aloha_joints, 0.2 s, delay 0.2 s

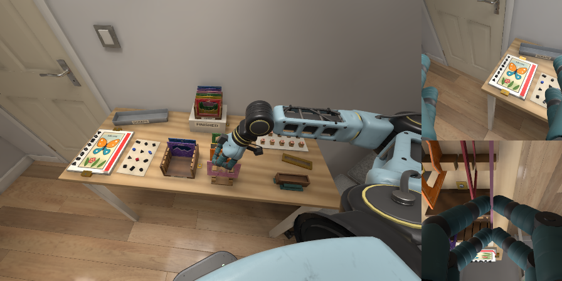R joints 60 77 -69 134 81 -65 -94, 390 -184 960, 20 34 -92, -87 50 0, 0, tips 19 -6 131, 19 7 131, -19 6 130, -19 -5 130. L joints 4 46 54 141 -112 92 -78, 413 403 1244, 93 -4 -36, -4 -100 1, 112, tips 19 66 131, 19 -66 131, -19 -66 131, -19 66 131. Torso joints 722. Base. Head -24 49. Camera 123 -31 1420, 60 -27 -75, -41 -91 0
[0.077, 0.805, 0.937, 2.457, -1.952, 1.611, -1.367, 1.00, 0.019, 0.066, 0.131, 0.019, -0.066, 0.131, -0.019, -0.066, 0.131, -0.019, 0.066, 0.131, 1.054, 1.342, -1.212, 2.342, 1.412, -1.133, -1.646, 0.00, 0.019, -0.006, 0.131, 0.019, 0.007, 0.131, -0.019, 0.006, 0.130, -0.019, -0.005, 0.130, 0.722, 0.000, 0.000, 0.000, -0.418, 0.854]

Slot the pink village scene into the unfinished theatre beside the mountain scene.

[0.078, 0.808, 0.935, 2.455, -1.952, 1.610, -1.366, 1.00, 0.019, 0.066, 0.131, 0.019, -0.066, 0.131, -0.019, -0.066, 0.131, -0.019, 0.066, 0.131, 1.243, 1.203, -1.151, 2.271, 1.554, -1.320, -1.580, 0.00, 0.019, 0.004, 0.126, 0.019, -0.010, 0.123, -0.019, -0.008, 0.123, -0.019, 0.009, 0.123, 0.722, 0.000, 0.000, 0.000, -0.416, 0.854]
